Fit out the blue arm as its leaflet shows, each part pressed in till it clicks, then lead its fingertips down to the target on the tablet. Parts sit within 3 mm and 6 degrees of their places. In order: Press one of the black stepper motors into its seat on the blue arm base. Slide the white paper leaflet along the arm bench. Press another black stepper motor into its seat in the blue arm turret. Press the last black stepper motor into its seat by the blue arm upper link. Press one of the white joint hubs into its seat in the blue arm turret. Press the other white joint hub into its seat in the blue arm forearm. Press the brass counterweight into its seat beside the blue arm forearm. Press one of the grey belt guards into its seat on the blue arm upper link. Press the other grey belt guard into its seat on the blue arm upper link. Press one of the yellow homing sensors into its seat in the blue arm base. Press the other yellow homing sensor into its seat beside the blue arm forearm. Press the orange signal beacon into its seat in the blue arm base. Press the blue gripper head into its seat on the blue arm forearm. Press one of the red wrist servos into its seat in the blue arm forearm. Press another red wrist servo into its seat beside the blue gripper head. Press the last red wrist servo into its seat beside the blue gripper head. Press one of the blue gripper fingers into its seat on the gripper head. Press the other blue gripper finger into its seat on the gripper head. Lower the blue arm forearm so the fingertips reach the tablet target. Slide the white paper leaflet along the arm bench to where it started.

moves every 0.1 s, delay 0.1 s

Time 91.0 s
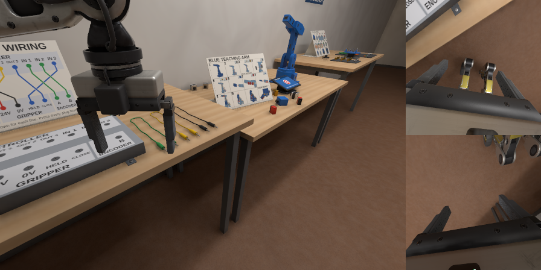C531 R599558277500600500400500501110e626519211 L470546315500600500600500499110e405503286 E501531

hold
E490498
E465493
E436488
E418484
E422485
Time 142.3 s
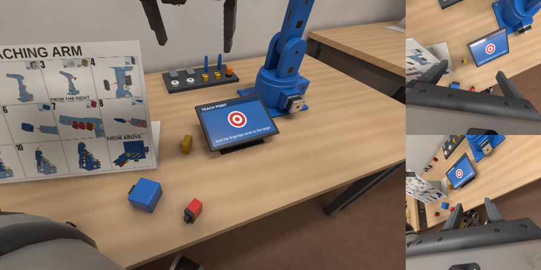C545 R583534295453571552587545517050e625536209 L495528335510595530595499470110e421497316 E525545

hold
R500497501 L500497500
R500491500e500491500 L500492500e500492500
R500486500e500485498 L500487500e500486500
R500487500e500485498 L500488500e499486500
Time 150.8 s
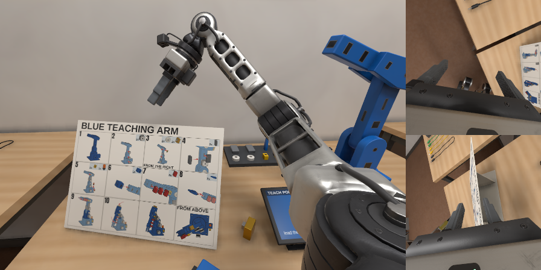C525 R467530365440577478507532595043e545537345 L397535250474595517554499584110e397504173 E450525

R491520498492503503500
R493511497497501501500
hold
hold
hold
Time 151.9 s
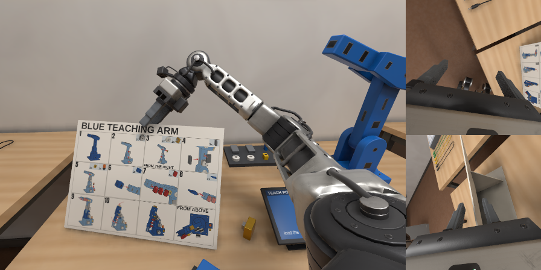C525 R459547364433568470513550586040e547545345 L397535250474595517554499584110e397504173 E450525

R494506497
hold
hold
R500500501499500500460
hold
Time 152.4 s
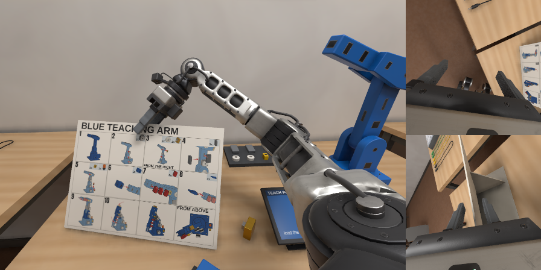C525 R456550363433568470513550586040e547546345 L397535250474595517554499584110e397504173 E450525

hold
hold
hold
R500498500
R500496500
R500491500
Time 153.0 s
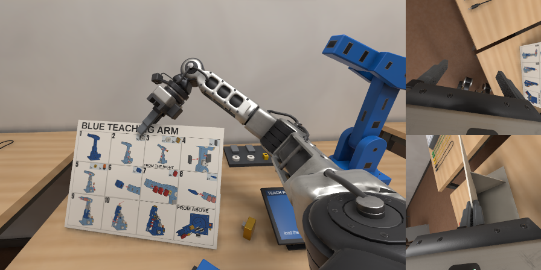C525 R456550363433568470513550586003e546546345 L397535250474595517554499584110e397504173 E450525

R500489499500500500500
R500491499
R500496500
hold
hold
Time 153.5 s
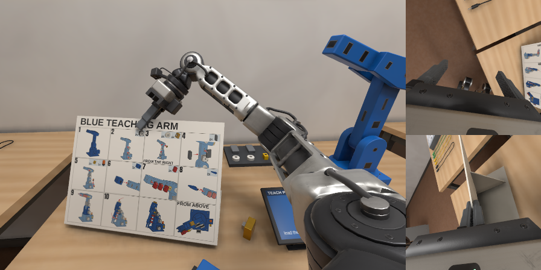C525 R456547363434569470513550586003e545545345 L397535250474595517554499584110e397504173 E450525

R500490500
R499482501499501500500
R496479502498506500500
R492481503498512500500
R488484503498518498500
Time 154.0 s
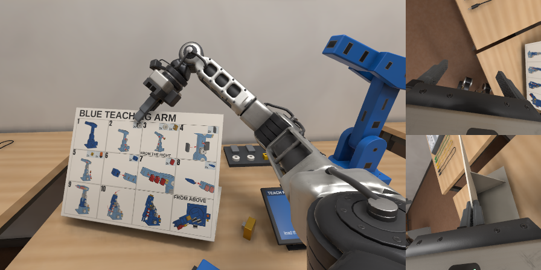C525 R455540363432569473518551584003e543543345 L397535250474595517554499584110e397504173 E450525

R484487500497522497500
R481490495497525497500
R480493490497527497500
R480495486498527497500
R480497483498526498500
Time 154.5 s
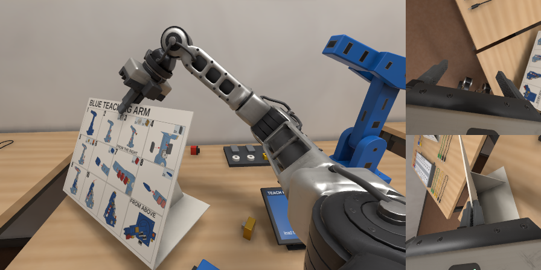C525 R446535361431572503556551565003e540539346 L397535250474595517554499584110e397504173 E450525

R480499480499525499500
R480501477499524499500
R480502474500523499500
R480503471501522500500
R481504471501520502500
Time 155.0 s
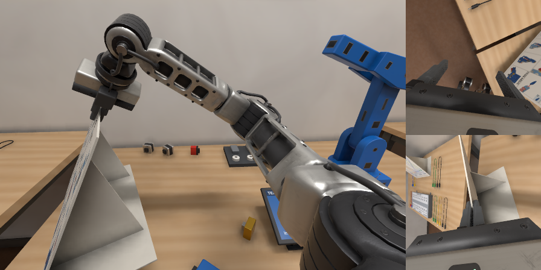C525 R435535350441573534580549534003e528535346 L397535250474595517554500584110e397504173 E450525

R483506472502518502500
R484510473502516502500
R485514472503515502500e467491489
R489517479502511501500e478488491
R494515488501506501500e489494495
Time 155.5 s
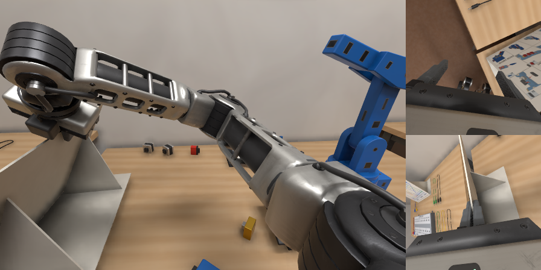C525 R426540335453568556586550510003e509531342 L397535250474595517554499584110e397504173 E450525

R498510496
hold
hold
R500499499500500500500
R500499500
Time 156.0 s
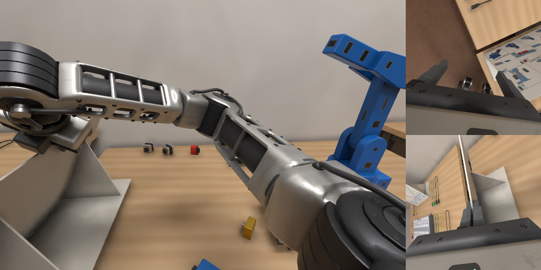C525 R425544333455568557586550507003e506530341 L397535250474595517554499584110e397504174 E450525

R500499500501501501500
R501503500
R500508499501501500500
R500510500
R500508500
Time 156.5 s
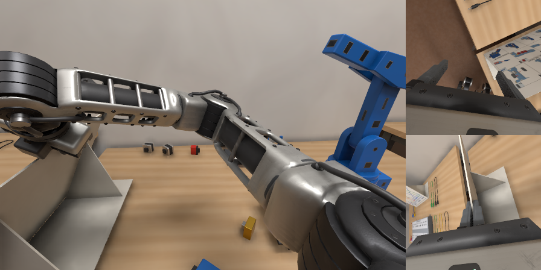C525 R425546333456568559586550507003e505531341 L397535250474595517554499584110e397504173 E450525

R501506500
R500505500
R500503500
hold
hold
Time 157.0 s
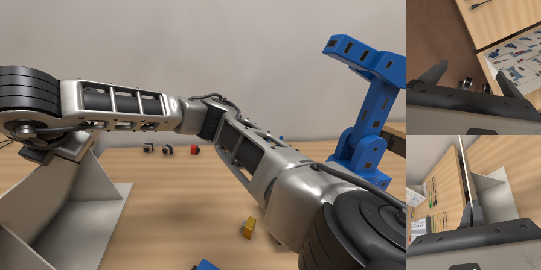C525 R425549333456568559586550507003e506532341 L397535250474595517554499584110e397504173 E450525

hold
R500500500500501500540
hold
hold
hold
R502497497
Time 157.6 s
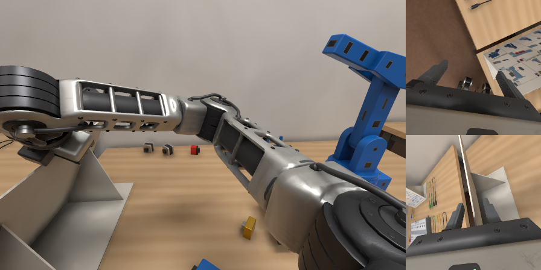C525 R425549333457568559586550506043e506532341 L397535250474595517554499584110e397504174 E450525

R505492492e501487499
R509486488e504477499
R511483486e505474498
R513483490500500499500e507476498
R515485497499500498500e513479500
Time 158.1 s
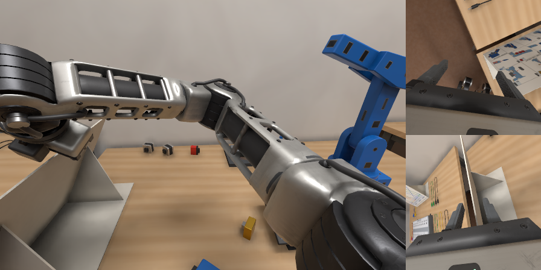C525 R429543328456568559586550506043e507525340 L397535250474595517554499584110e397504174 E450525

R520487513496501497500e524484504
R527490529494502496500
R533494542492502495500
R537498549492503494500
R540502552492503494500
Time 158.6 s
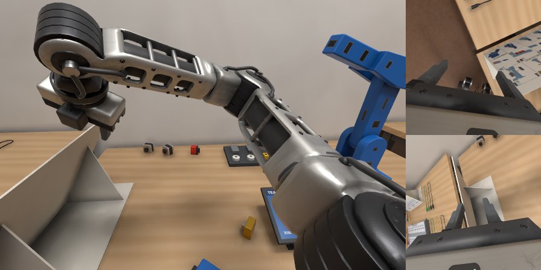C525 R443538341463576554590544499043e521520343 L397535250474595518554499584110e397504173 E450525

R541505551492502495500
R543508549492502496500
R545509547493502497500
R546511545493502497500
R548513544494502498500
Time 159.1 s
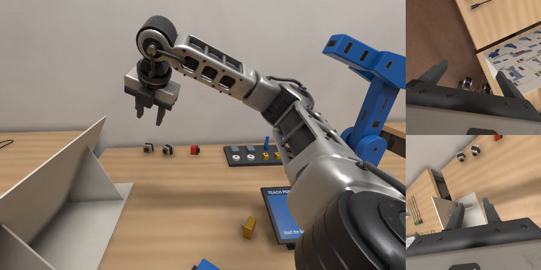C525 R465542368471585543593536490043e544526345 L397535250474595518554499584110e397504173 E450525

R549515541494502498500
R551516538494502499500
R552518536495502499500
R553519534496502499500
R554519531496501499500
